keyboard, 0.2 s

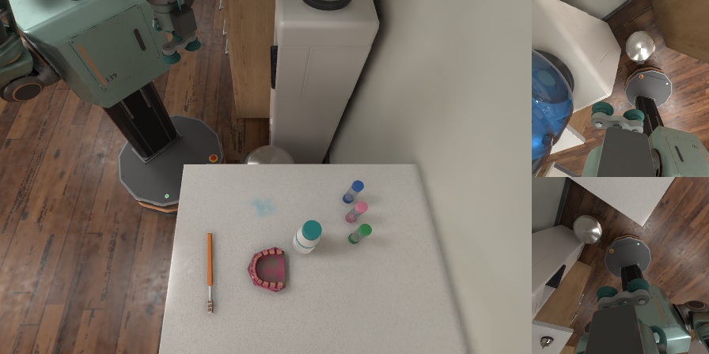R -150 369 434, 0 100 0, -70 0 -71, 40. L 116 404 741, 0 100 0, -69 0 -73, 40. Camera 1559, 2 90 43, 100 -2 0

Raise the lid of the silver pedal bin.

L> a21 f27 s36 q1
